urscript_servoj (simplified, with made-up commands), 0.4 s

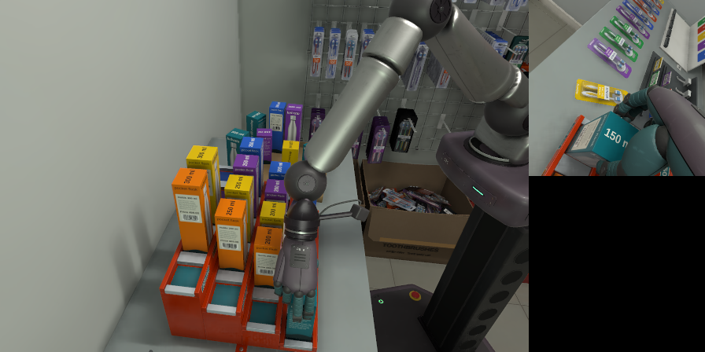R joints 0 54 18 86 27 29 -86, 575 200 122, -3 -10 -99, 31 94 -10, 48, tips 15 12 125, 24 75 126, 6 75 125, -10 40 64, -21 39 58. Torso joints 798. Base. Camera 731 596 721, -16 -80 -59, -98 18 1
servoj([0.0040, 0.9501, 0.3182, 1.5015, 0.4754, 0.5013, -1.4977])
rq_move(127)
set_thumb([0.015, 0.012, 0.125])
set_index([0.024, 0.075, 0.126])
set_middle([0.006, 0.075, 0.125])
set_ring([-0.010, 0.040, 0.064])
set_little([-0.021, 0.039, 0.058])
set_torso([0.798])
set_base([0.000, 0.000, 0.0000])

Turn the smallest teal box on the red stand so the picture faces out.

servoj([-0.0032, 0.8901, 0.3084, 1.5084, 0.4666, 0.5471, -1.4600])
rq_move(169)
set_thumb([0.017, 0.032, 0.122])
set_index([0.023, 0.064, 0.124])
set_middle([0.006, 0.064, 0.123])
set_ring([-0.010, 0.040, 0.059])
set_little([-0.020, 0.040, 0.054])
